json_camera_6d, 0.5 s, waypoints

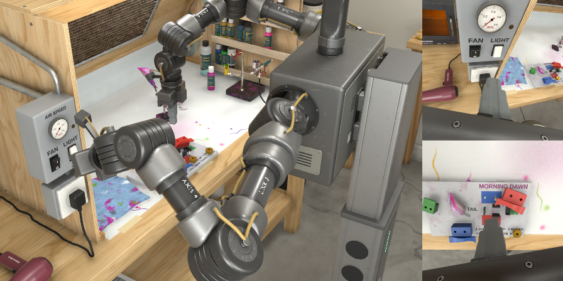R -122 -66 1756, 1 84 54, 37 -50 78, 0. L -263 44 1177, -45 12 89, 84 -30 46, 0. Base. Camera 1025, -1 -85 -53
{"right": {"position": [-0.122, -0.066, 1.756], "rotation": [-0.929, -0.195, 0.316, 0.371, -0.502, 0.781], "gripper": 0.000}, "left": {"position": [-0.263, 0.044, 1.177], "rotation": [-0.318, -0.947, -0.038, 0.835, -0.299, 0.462], "gripper": 0.000}, "base": [0.000, 0.000, 0.000]}

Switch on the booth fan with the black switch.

{"right": {"position": [-0.122, -0.066, 1.756], "rotation": [-0.929, -0.194, 0.314, 0.369, -0.502, 0.782], "gripper": 0.000}, "left": {"position": [-0.310, 0.054, 1.216], "rotation": [-0.314, -0.949, -0.028, 0.840, -0.291, 0.458], "gripper": 0.000}, "base": [0.000, 0.000, 0.000]}
